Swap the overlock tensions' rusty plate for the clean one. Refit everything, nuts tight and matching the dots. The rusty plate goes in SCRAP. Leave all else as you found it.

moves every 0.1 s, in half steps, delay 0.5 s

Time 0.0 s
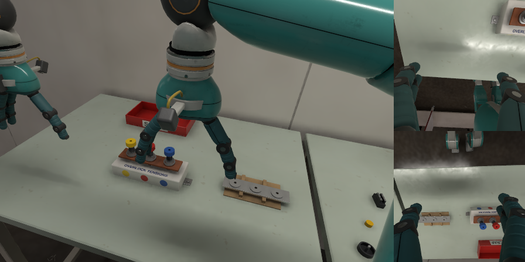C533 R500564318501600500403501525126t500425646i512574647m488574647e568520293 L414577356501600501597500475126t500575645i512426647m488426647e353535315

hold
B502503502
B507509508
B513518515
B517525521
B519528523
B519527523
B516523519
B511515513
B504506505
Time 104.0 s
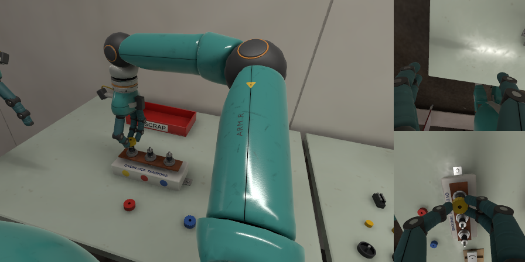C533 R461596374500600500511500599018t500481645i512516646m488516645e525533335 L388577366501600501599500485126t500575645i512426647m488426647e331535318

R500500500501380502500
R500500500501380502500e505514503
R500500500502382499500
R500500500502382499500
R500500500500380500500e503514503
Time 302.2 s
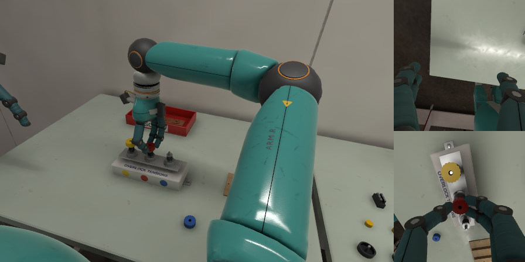C533 R475597370500600500554500584017t500482645i512516646m488516646e538537331 L386577365501600501599500485126t500575645i512426647m488426647e330536318

R503500500500568500500
R503500500500526500500
hold
hold
R503500500500496500500t500509497i500494498m500495498
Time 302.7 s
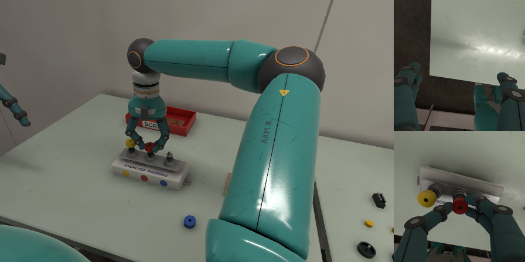C533 R475597371500600500598500482017t500482645i512516646m488516646e536530329 L386577365501600501599500485126t500575645i512426647m488426647e330536318

R503500500500492500500t500503499i500498499m500498499
R503500500500480500500t500499500i500501500m500501500
R502500499500464500500t500498500i500502500m500502500e500500500
R500500500500430500500t500498500i500503500m500503500
R500500500500400500500m500503500
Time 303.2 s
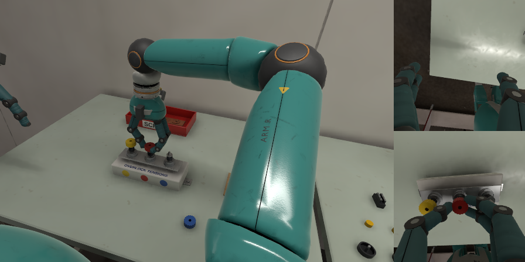C533 R475597371500600500596500471017t500482645i512516646m488516646e536530329 L386577365501600501599500485126t500575645i512426647m488426647e330536318

R500500500502386499500
R502500499502384499500t500500499e505518506
R502500499500384500500
R500500500500384500500e502516506
R500502500500384500500
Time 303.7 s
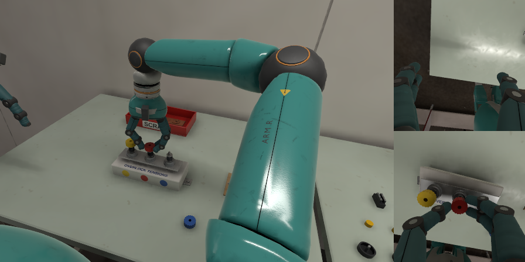C533 R475597371500600500598500522024t500478646i512519646m488519646e537533330 L386577365501600501599500485126t500575645i512426647m488426647e330536318

R498500501501384502500
R500500500501384502500i500501500e504516505
R500500500500384500500m500501500
R500500500502384499500e501514504
R500500500503384500500t500500501m500501501
